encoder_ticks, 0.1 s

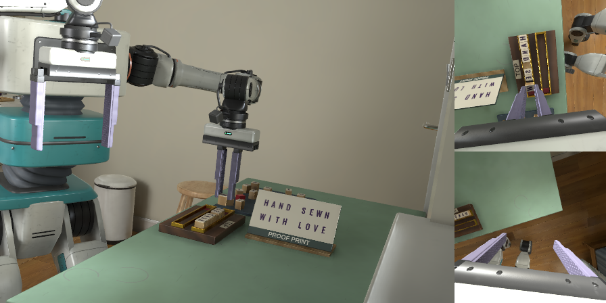R joints 110 37 -91 105 -71 96 -111, 417 -141 227, 0 0 -100, 0 -100 0, 128. L joints 74 67 -75 120 -95 94 -11, 383 292 79, 0 0 -100, -90 -43 0, 21. Torso joints 301. Base. Camera 1331 -632 418, -71 68 -17, 68 73 11
3305,2469,1011,3244,1238,3145,786,128,2886,2805,1199,3419,963,3115,1918,21,301,0,0,2048

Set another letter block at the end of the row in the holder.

3305,2469,1011,3244,1238,3145,786,128,2883,2805,1198,3419,960,3112,1919,0,301,0,0,2048
